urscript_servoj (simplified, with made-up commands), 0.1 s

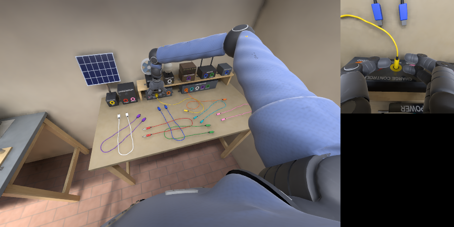R joints 96 26 -110 87 -66 -2 59, 894 -108 912, 16 4 -99, -4 100 4, 30, tips 0 -27 159, 15 25 160, -15 25 160. Torso joints 750. Base. Head -15 49. Camera 135 -25 1562, 63 -17 -76, -26 -97 0
servoj([1.6685, 0.4573, -1.9225, 1.5191, -1.1484, -0.0268, 1.0335])
rq_move(205)
set_thumb([0.000, -0.027, 0.159])
set_index([0.015, 0.025, 0.160])
set_middle([-0.015, 0.025, 0.160])
set_torso([0.750])
set_base([0.000, 0.000, 0.0000])
set_head([-0.2603, 0.8555])

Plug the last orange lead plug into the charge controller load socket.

servoj([1.7011, 0.4948, -1.9129, 1.6302, -1.1782, -0.0410, 1.1259])
